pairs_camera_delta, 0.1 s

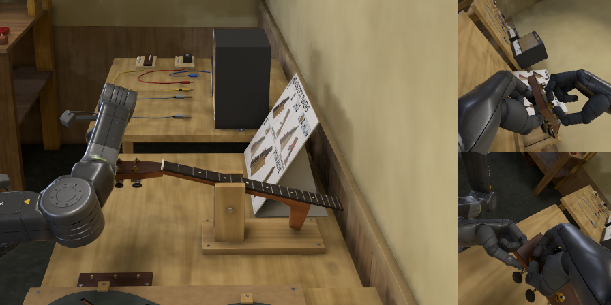R -294 43 1607, -2 92 39, -45 -35 82, 1, tips 17 35 106, 18 59 108, 6 43 74, -10 40 66, -21 39 60. L -307 62 1615, 97 -26 -4, 6 38 -92, 5, tips 14 -32 124, 16 -59 126, 7 -45 63, -10 -43 56, -22 -42 51. Base. Camera 865, 2 -92 -39

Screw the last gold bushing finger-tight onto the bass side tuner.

R: position x=-1 y=+0 z=+1 rotation rx=+0.2 ry=-9.1 rz=-3.7 grip=-1 thumb thumb_x=+1 thumb_y=-2 thumb_z=+0 index index_x=+0 index_y=-4 index_z=-1 middle middle_x=+0 middle_y=+0 middle_z=+0 ring ring_x=+0 ring_y=+0 ring_z=+0 little little_x=+0 little_y=+0 little_z=+0 | L: position x=+0 y=-3 z=-1 rotation rx=+0.2 ry=+0.1 rz=-0.2 grip=-5 thumb thumb_x=+5 thumb_y=-18 thumb_z=-6 index index_x=+3 index_y=+19 index_z=-8 middle middle_x=+0 middle_y=+0 middle_z=+0 ring ring_x=+0 ring_y=+0 ring_z=+0 little little_x=+0 little_y=+0 little_z=+0 | base forward=+0 left=+0 turn_left=+0.0
